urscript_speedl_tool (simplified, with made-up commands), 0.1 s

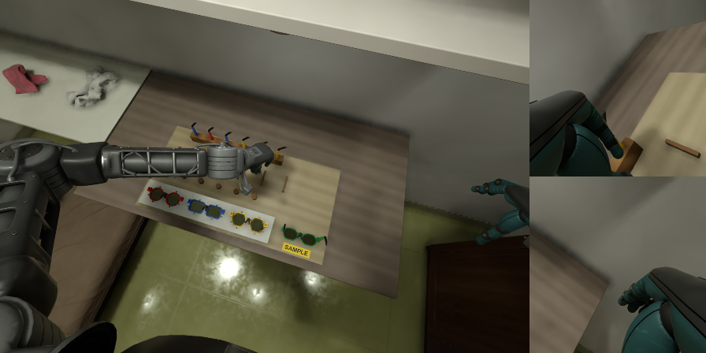R 477 480 99, 0 100 0, 30 0 96, 96, tips 15 -12 123, 21 106 124, 4 106 125, -13 107 122. L -6 660 288, 3 100 6, -74 6 -66, 9, tips 15 -30 125, 15 -64 126, 7 -43 74, -10 -41 66. Base. Head 17 69. Camera 821, 0 93 36, 100 0 0

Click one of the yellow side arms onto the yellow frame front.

right: speedl(in_tool([0.000, 0.000, 0.000, 0.00, 0.00, 0.00]), a=5)
right: rq_move(0)
right: set_thumb([0.000, 0.000, 0.000])
right: set_index([0.000, 0.000, 0.000])
right: set_middle([0.000, 0.000, 0.000])
right: set_ring([0.000, 0.000, 0.000])
left: speedl(in_tool([-0.044, -0.234, 0.003, 0.07, -0.09, -1.22]), a=5)
left: rq_move(231)
left: set_thumb([0.000, 0.000, 0.000])
left: set_index([0.000, 0.000, 0.000])
left: set_middle([0.000, 0.000, 0.000])
left: set_ring([0.000, 0.000, 0.000])
set_base([0.000, 0.000, 0.00])
set_head([0.00, 0.00])
